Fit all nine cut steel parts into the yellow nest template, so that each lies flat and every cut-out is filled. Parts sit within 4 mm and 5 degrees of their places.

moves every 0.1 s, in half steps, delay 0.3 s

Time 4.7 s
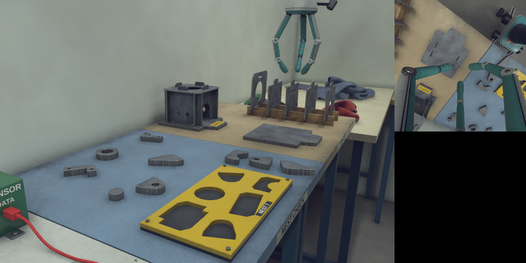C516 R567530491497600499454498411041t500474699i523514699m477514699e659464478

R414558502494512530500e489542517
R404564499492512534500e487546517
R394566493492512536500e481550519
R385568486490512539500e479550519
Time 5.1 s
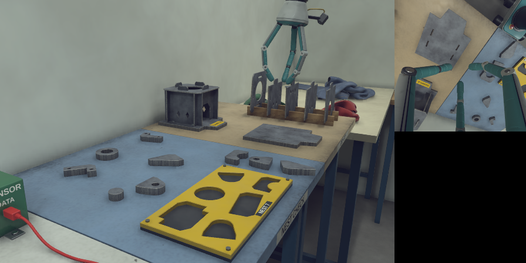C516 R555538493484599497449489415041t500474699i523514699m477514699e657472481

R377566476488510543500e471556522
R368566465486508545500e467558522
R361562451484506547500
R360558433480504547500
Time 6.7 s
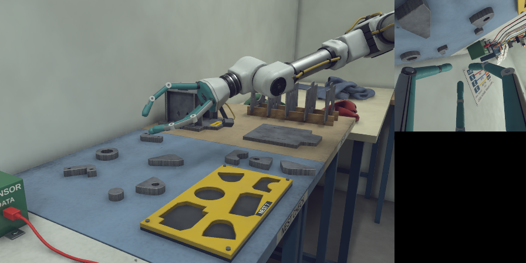C516 R469549434417525449519428434041t500474699i523514699m477514699e612508493

R490398336556430583500e369474481
R508428341562428577500e373468475
R522462349566426571500e376460468
R533498364569426565500e380456462
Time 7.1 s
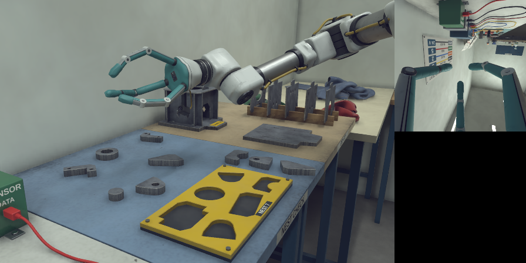C516 R461525406434503425571467437041t500474699i523514699m477514699e590506491

R536528384573428556500e386450458
R535554410575430550500e391442454
R529570436578434542500e399440449
R520580465580438536500e405438445
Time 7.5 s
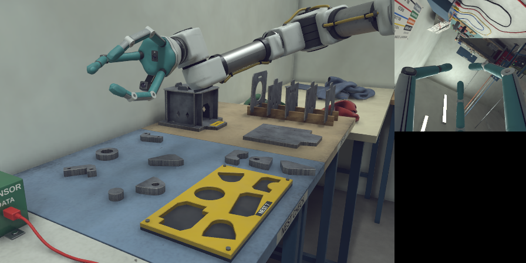C516 R466519381467514407593518469041t500474699i523514699m477514699e570500486

R510584491582444530500e413436442
R499582516581450526500e425438444
R488574537579456522500e429440442
R479562553577462518500e437438441
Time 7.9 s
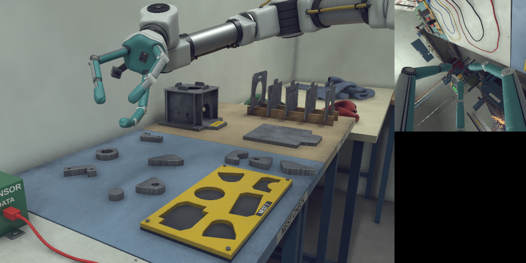C516 R473533371493549413588544517041t500474699i523514699m477514699e554490477

R471550564575468514500e443442441
R466534570571474512500e449446443
R464522572565478511500e455452446
R462510572559482511500e466454454
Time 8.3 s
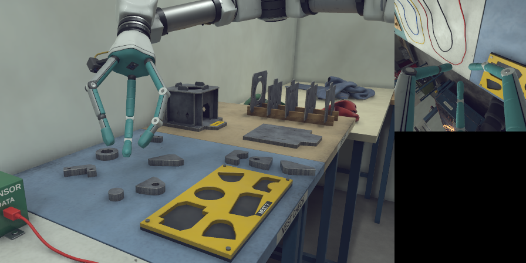C516 R471548379504581441574538556041t500474699i523514699m477514699e543480468

R463502568553486509500e470462455
R467494560546490508500e476470463
R473488551540494506500e478474465
R478486541532496504500e482478471
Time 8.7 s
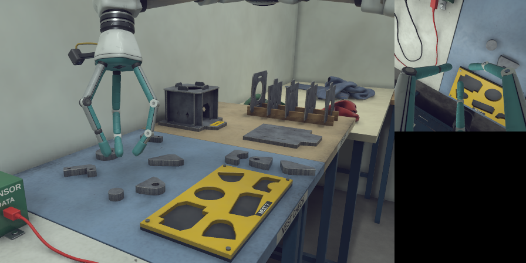C516 R466553392504595469565521573041t500474699i523514699m477514699e538474462

R484488531526496505500e489480479
R489490521e491492486
R494494508510498501500
hold
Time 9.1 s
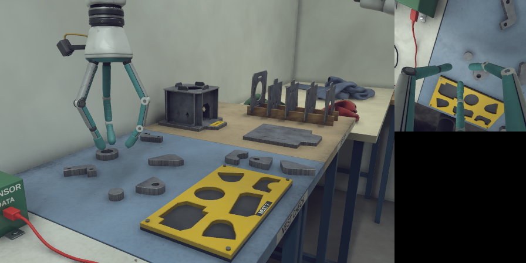C516 R461552403501600492561505579041t500474699i523514699m477514699e535469456

hold
hold
R502510498
R502526498
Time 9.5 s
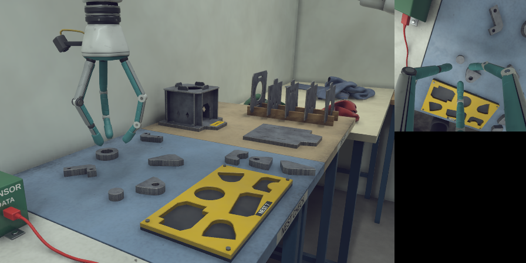C516 R459551406500600500560500580041t500474699i523514699m477514699e534468454

R504550498
R504570496
R504586496
R504592496
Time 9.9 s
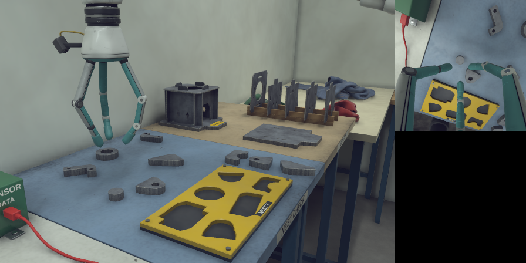C516 R459553406500600500560500580041t500474699i523514699m477514699e533469454

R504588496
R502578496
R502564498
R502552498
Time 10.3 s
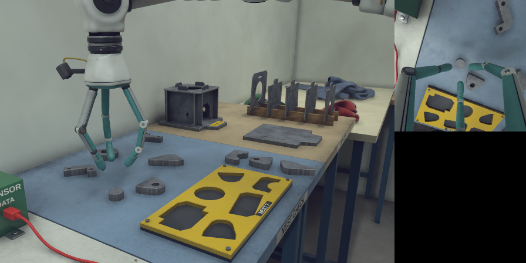C516 R459567406500600500560500580041t500474699i523514699m477514699e532477454

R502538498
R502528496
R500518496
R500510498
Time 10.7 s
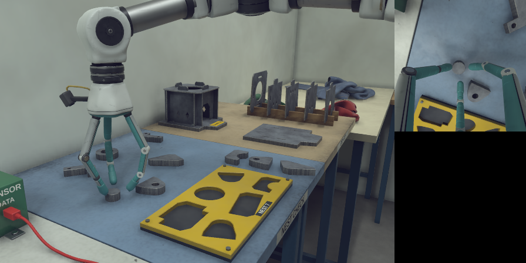C516 R460578406500600500560500580041t500473699i523514699m477514699e531482454

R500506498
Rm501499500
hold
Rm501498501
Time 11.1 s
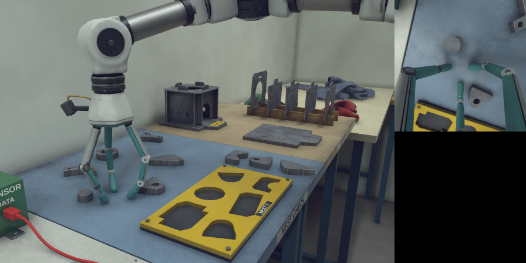C516 R460581406500600500560500580041t500473699i523514699m477514699e531483454

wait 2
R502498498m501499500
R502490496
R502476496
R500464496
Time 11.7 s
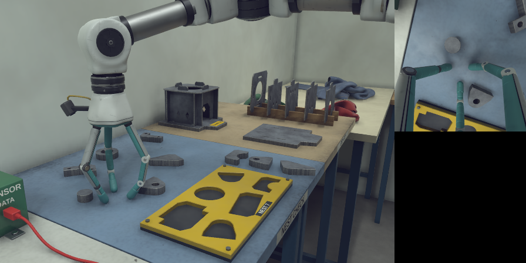C516 R460581406500600500560500580041t500473699i523514699m476513699e531484454

R492458496e498478494
R480462497
R462466494
R447470491
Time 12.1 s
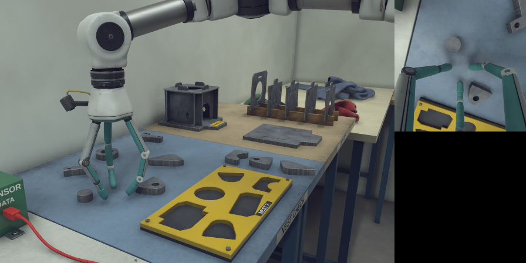C516 R459576406500600500560500580040t500473699i523514699m477513699e531481454

R439478491
R441488491
R452498492
R466504494
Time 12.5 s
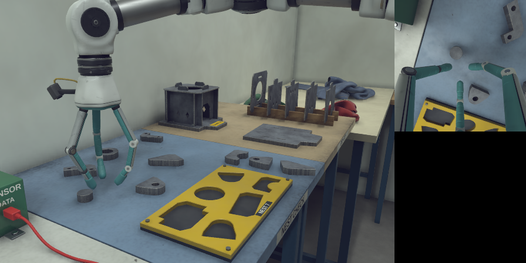C516 R452572405500600500560500580040t500473699i523514699m477513699e528480448

R480504495
hold
hold
hold
